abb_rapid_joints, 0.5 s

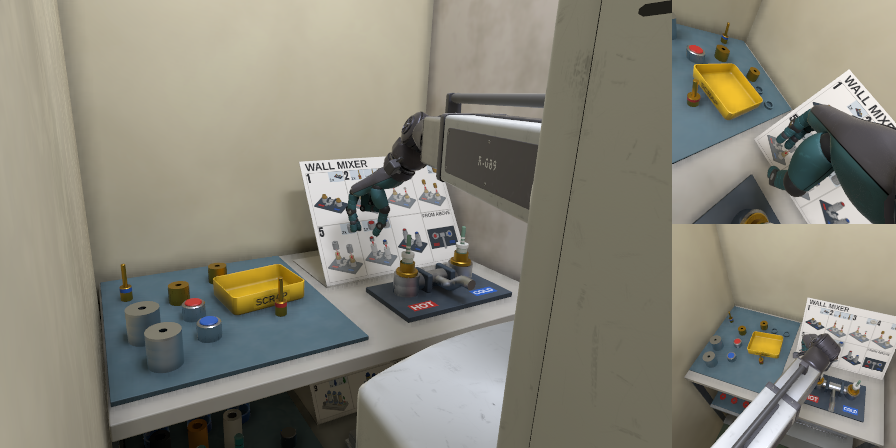R joints 16 89 85 29 -64 -52, 684 -87 154, 1 1 -100, 88 48 1, 35, tips 15 22 122, 24 72 123, 7 73 123, -9 32 78, -18 32 70. Torso joints 699. Base. Camera -147 353 433, 88 -39 -28, -40 -92 2
MoveAbsJ [15.9,89.4,84.7,28.6,-63.8,-51.6], vmax, fine, tool0;
g_MoveTo 35.3;
Set_thumb [15.0,22.1,121.7];
Set_index [23.9,72.2,123.3];
Set_middle [6.6,72.8,123.1];
Set_ring [-9.1,32.0,78.1];
Set_little [-18.4,32.3,69.7];
Set_torso [698.9];
Set_base [0.0,0.0,0.0];

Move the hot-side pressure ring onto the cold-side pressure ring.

MoveAbsJ [24.8,91.1,71.2,31.2,-69.9,-58.8], vmax, fine, tool0;
g_MoveTo 35.6;
Set_thumb [14.7,21.3,122.5];
Set_middle [6.7,72.8,123.1];
Set_ring [-9.2,31.8,77.5];
Set_little [-17.8,32.5,69.7];
